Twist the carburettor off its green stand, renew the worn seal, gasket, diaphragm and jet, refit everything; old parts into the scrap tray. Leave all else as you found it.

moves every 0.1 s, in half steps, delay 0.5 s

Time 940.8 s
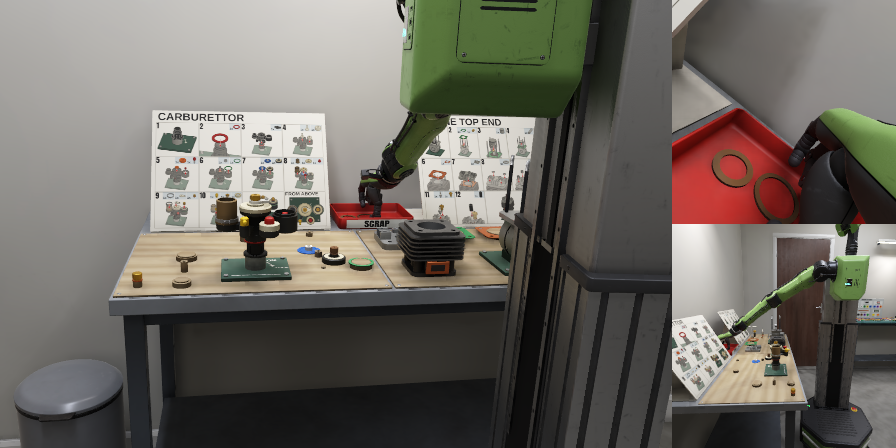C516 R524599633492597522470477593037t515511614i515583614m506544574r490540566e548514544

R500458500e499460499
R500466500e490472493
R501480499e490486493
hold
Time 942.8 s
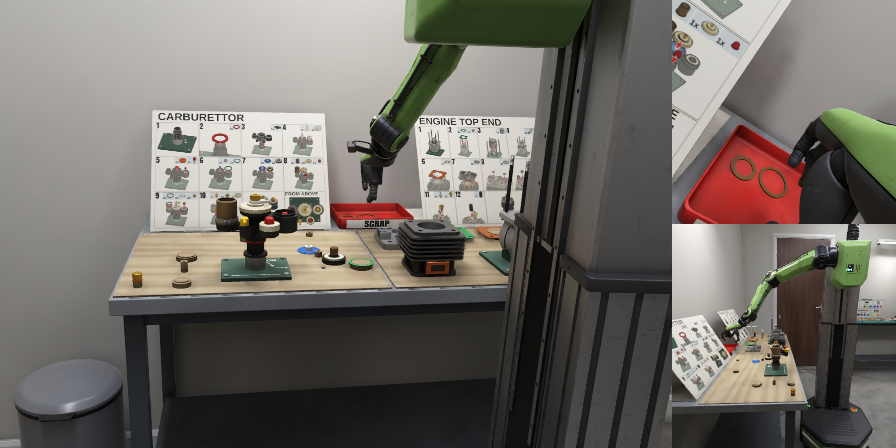C516 R521583607496598518493482598038t515510614i515583615m506544574r490540566e557479549

R490512384494526500500
R491512386492530500500
R490510387490530499500
R489508391489530500500
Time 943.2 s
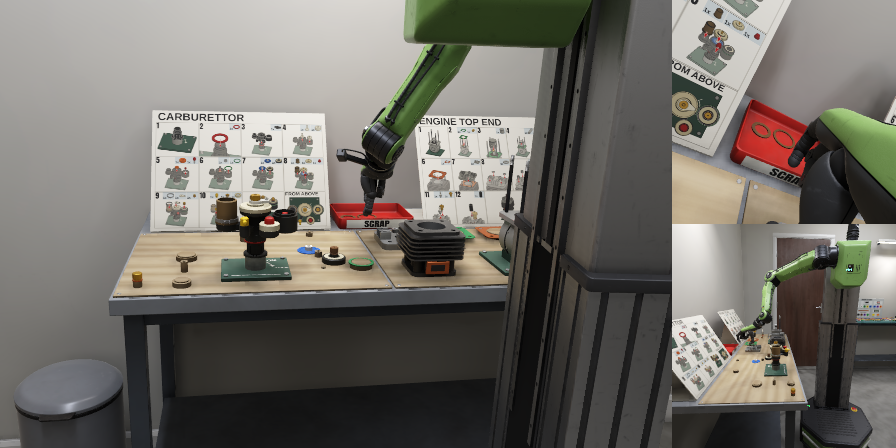C516 R520585582495598518509482598038t515510614i515583615m506544574r490540566e563483546

R492508403489528500500
R494508427490520499500
R494506454493512499500
R498504479497506500500
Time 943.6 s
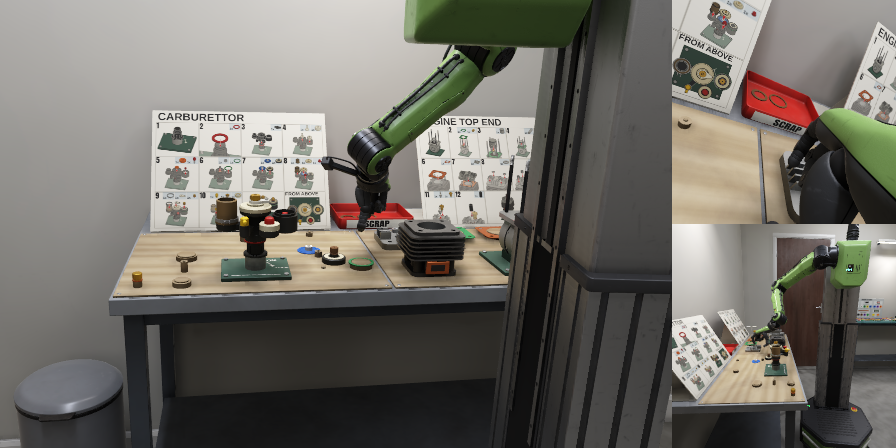C516 R518587556498599515529487595038t515510614i515583615m506544574r490540566e570500533

hold
hold
hold
hold
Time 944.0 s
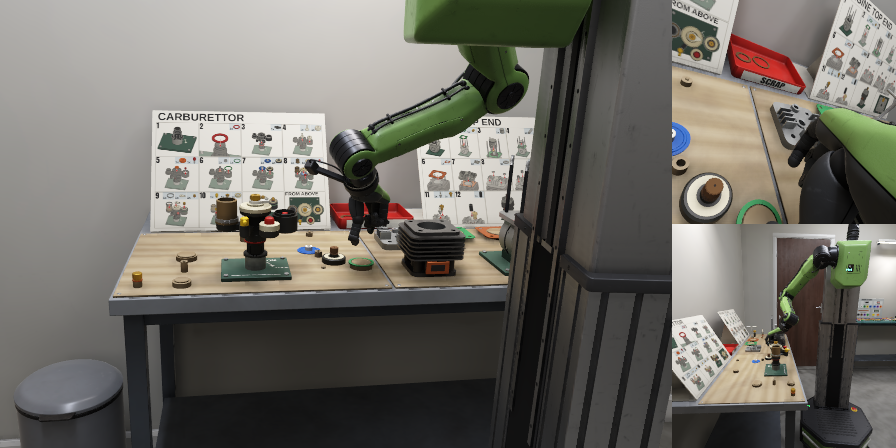C516 R516588538500600507546494589038t515510614i515583615m506544574r490540566e570512522

hold
R501500499500500500500
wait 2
R501520501497500500500
R501542501494500500500
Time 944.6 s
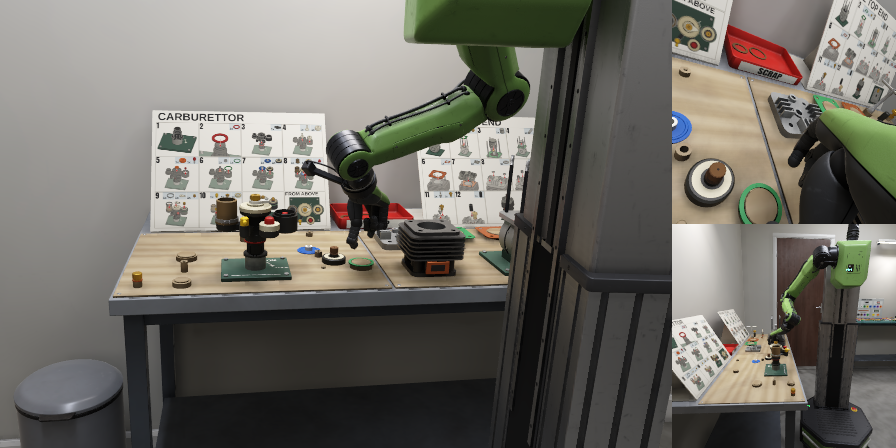C516 R516588536500600506548495588038t515510614i515583615m506544574r490540566e570512522

R501546501493500499500
R501542501494500500500
R501532501496500502500
R500522500497500500500
R500512500
hold
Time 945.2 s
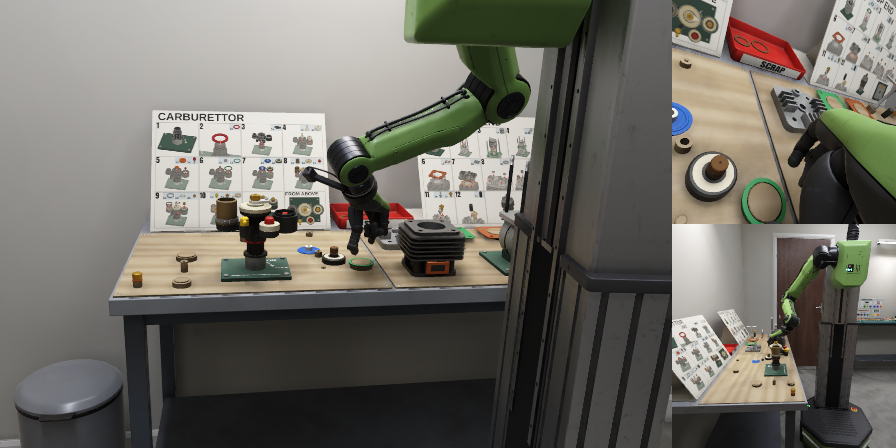C516 R516594536500600503548497588038t515510614i515583615m506544574r490540566e570515519

hold
Rt500502496i501496494
Rt501505493i501495493
Ri501496494
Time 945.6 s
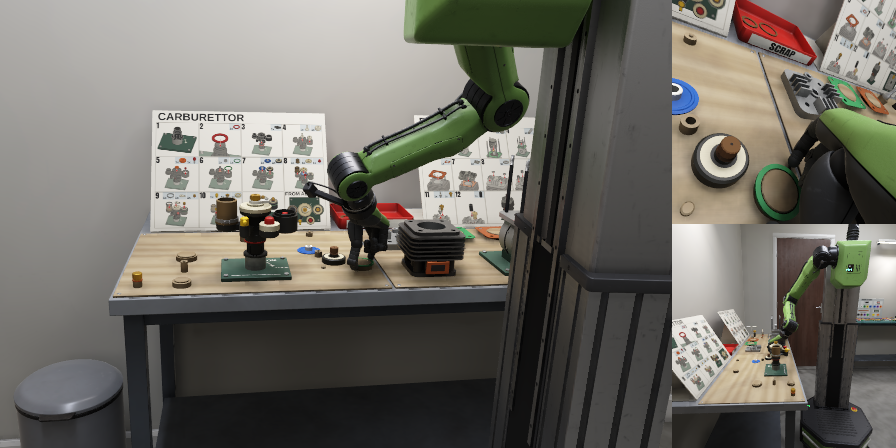C516 R517601536500600500548500588038t515510614i515583615m506544574r490540566e569517517

Rt501504496i501496497
Rt500505498i500496499
Rt500504499i500495500
Ri500499500
Rt500501499i500498499m500500499r500500499
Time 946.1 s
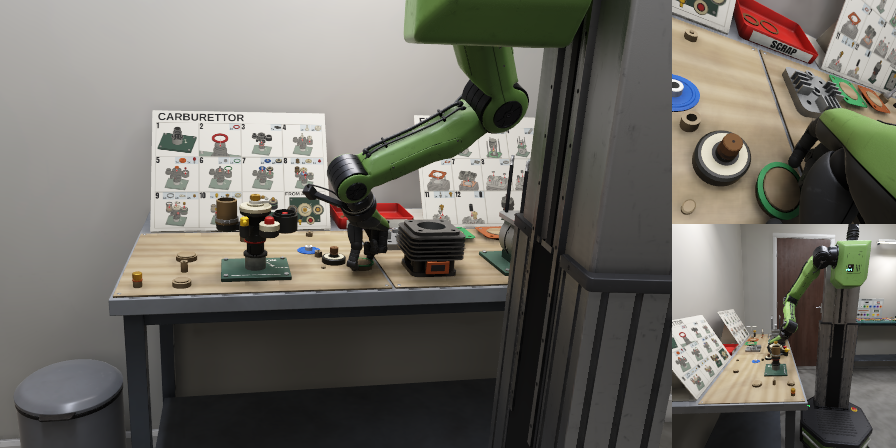C516 R517601536500600500548500588032t516514609i516579609m506544574r490540566e569517517

Rm500500497r500500498
R499494499t500501500r500500497
R500486497m500500498
R501478499503500500500
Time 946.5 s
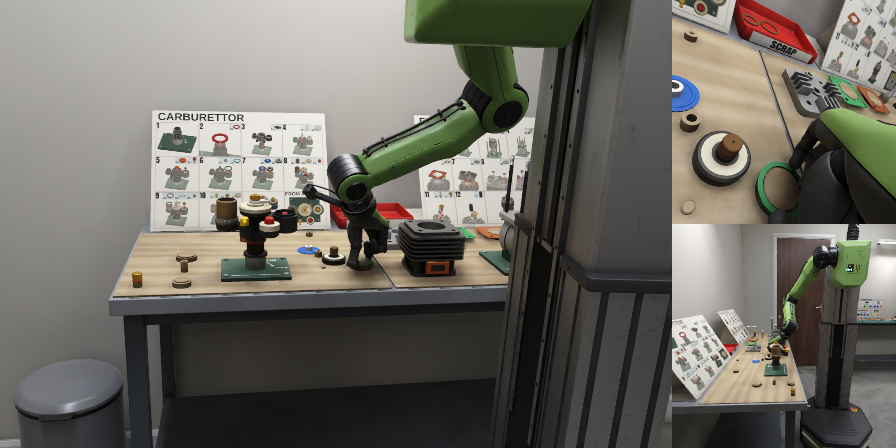C516 R517601536500600500548500588027t516517607i516576608m506544574r490540566e569517517

R500476500504500501500
R499484501
R500494500
hold
hold
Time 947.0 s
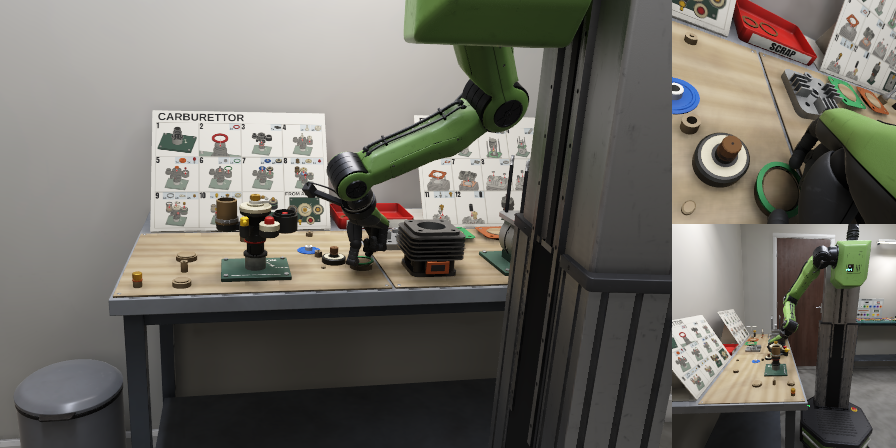C516 R517599536500600501548499588027t516517607i516576607m506544571r490540563e570516518

R493480499498482496500
R486458498495466493500
R480448498495456493500
R479446497497452492500
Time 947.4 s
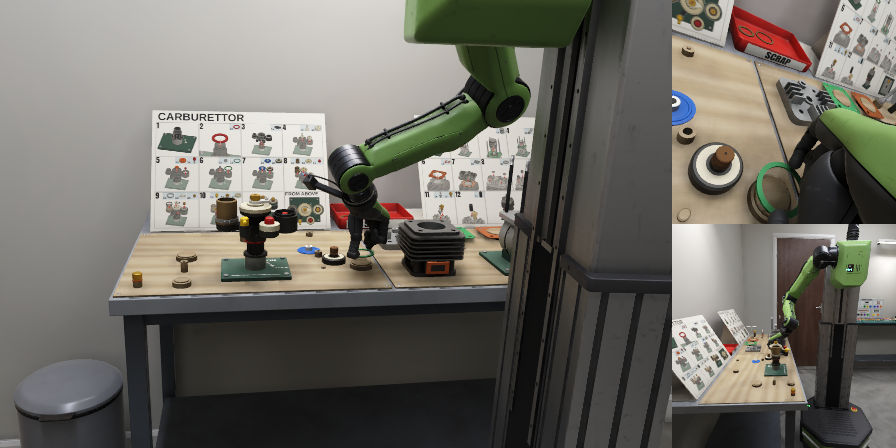C516 R517596536499600502548498588027t516517607i516576607m506544571r490540563e570514519

R479444497498450493500
R479444497500450494500
R476448494500450494500
R473454494500450494500
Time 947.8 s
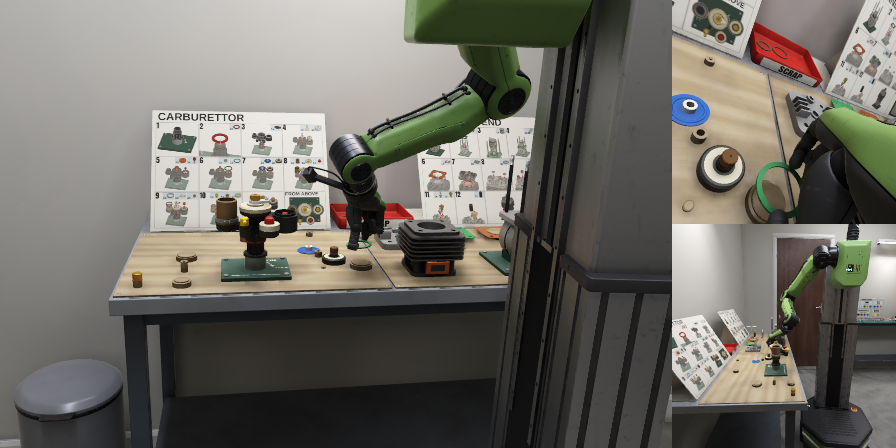C516 R514588536503600501527499596027t516517607i516576607m506544571r490540563e571509525

R466462493501456496500
R457468490501462499500
R439474487499472504500
R420482483498482511500
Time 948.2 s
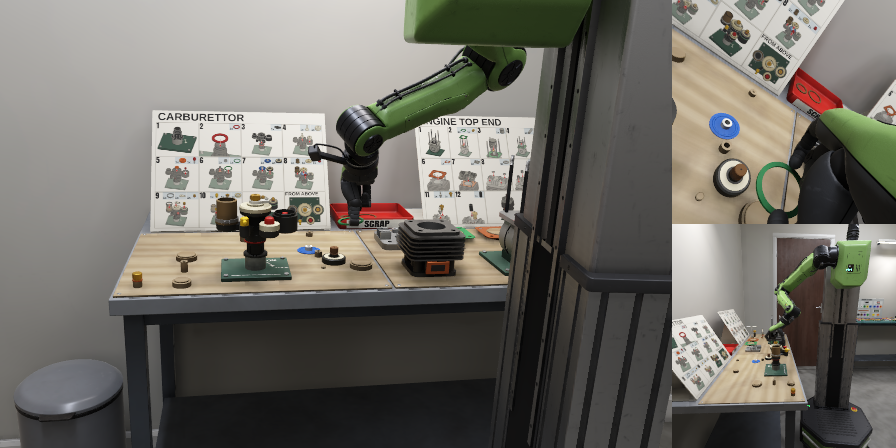C516 R509576535508600502489499599027t516517607i516576607m506544571r490540563e570496536

R410492482496486513500
R412498484496486510500
R436510487495490506500
R461520492
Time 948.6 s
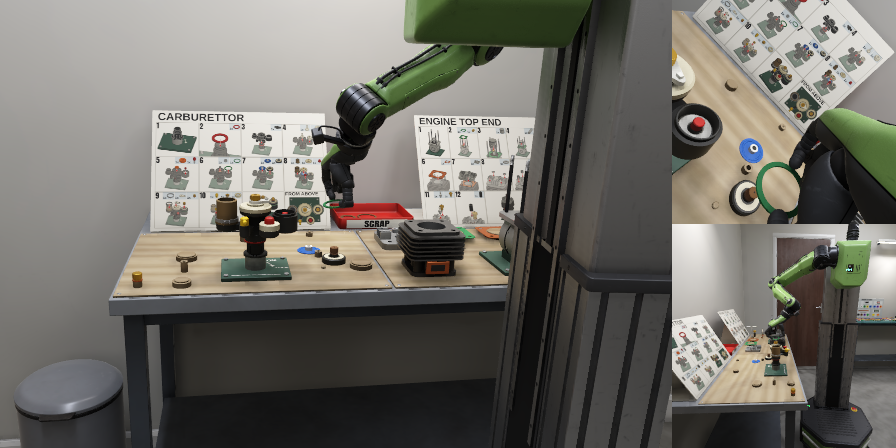C516 R499569533508600505461499592027t516517607i516576607m506544571r490540563e563489543

R483514498497498503500
hold
R501500501500500500500
hold
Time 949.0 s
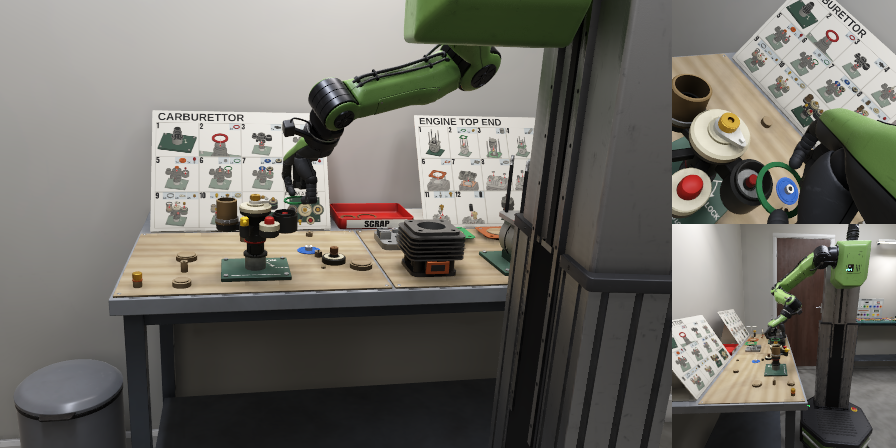C516 R482569529501600502452499588027t516517607i516576607m506544571r490540563e560503536

hold
R500506500
R500512500497500500500
R500512500
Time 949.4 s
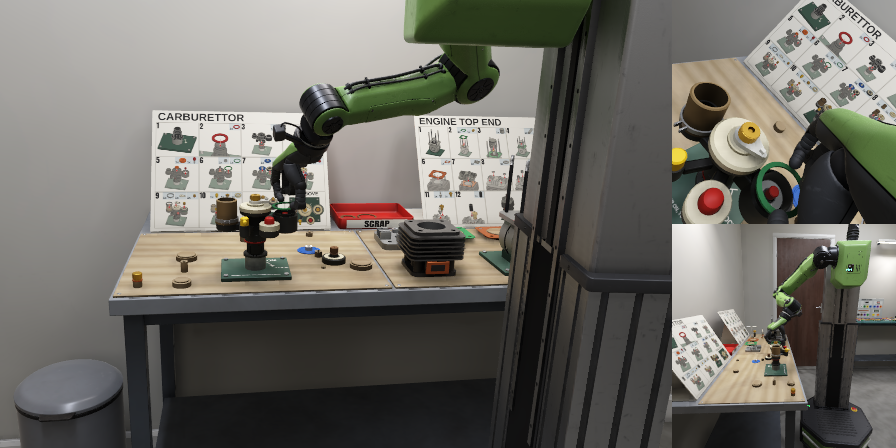C516 R479571529500600501452500588027t516517607i516576607m506544571r490540563e560506534

R499512499
R499510499499500499500
R499508499i500499500m500500499
R500506500t500501500
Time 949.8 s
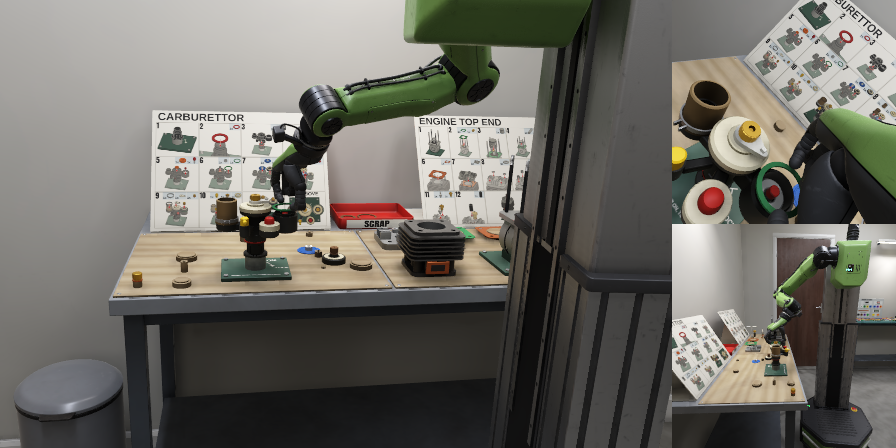C516 R479572529500600500452500588027t516517607i516576607m506544571r490540563e560507533

R500502500t500499500i500501500m500500501
Rt500498500i500502500m500500501
Rt499496502i499504503
Rt499493507i499507508m500500501r500500501
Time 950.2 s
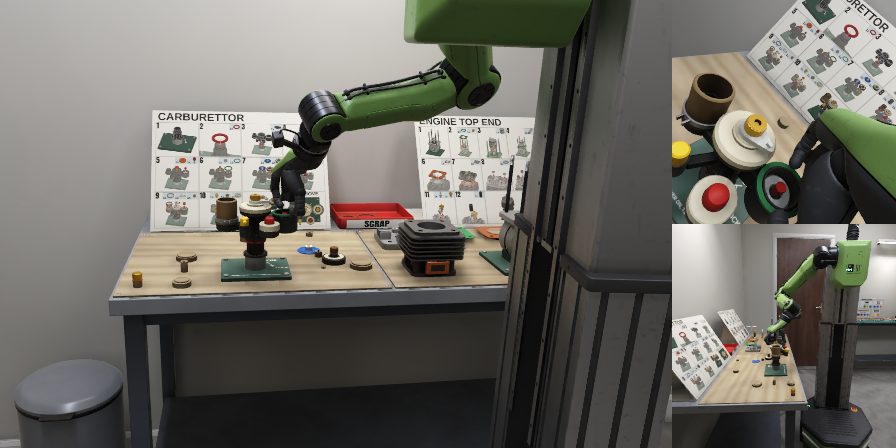C516 R479575529501600499452501588027t516517607i516576607m506544571r490540563e560509531

Rm500500502r500500502
hold
R500496500r500500502
R500476500504500501500m500500501
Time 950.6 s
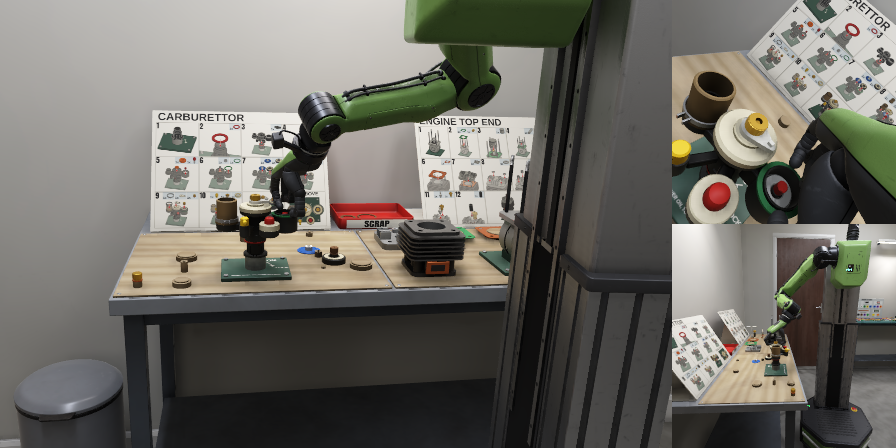C516 R479575529501600499452502588031t516515608i516578608m506544571r490540563e560509531

R501456499506500503500
R500450497507500504500
R499454499507500504500
R500472500
